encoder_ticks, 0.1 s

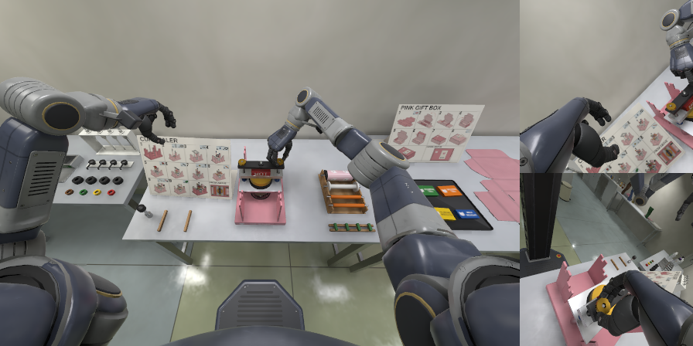R joints 8 78 -69 27 101 -99 -100, 570 -77 998, -5 -3 -100, -51 86 0, 21, tips 15 28 124, 24 65 125, 6 64 124, -10 43 56, -22 42 51. L joints 67 70 -52 112 66 -82 16, 503 271 1193, 25 -7 -97, -93 25 -26, 42, tips 16 -18 124, 24 -75 125, 6 -76 125, -10 -40 66, -21 -39 60. Torso joints 656. Base. Head 0 52. Camera 110 3 1510, 61 0 -79, 0 -100 0
2138,2933,1262,2358,3201,921,909,21,15,28,124,24,65,125,6,64,124,-10,43,56,-22,42,51,2805,2846,1458,3321,2800,1117,2225,42,16,-18,124,24,-75,125,6,-76,125,-10,-40,66,-21,-39,60,656,0,0,2048,2048,2640

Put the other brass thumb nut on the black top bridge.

2266,2875,1270,2579,3173,1073,1195,5,19,60,111,21,47,119,5,51,119,-10,43,56,-22,42,51,2804,2846,1458,3320,2800,1118,2224,42,15,-18,124,24,-75,125,6,-75,125,-10,-40,66,-21,-39,60,656,0,0,2048,2046,2639
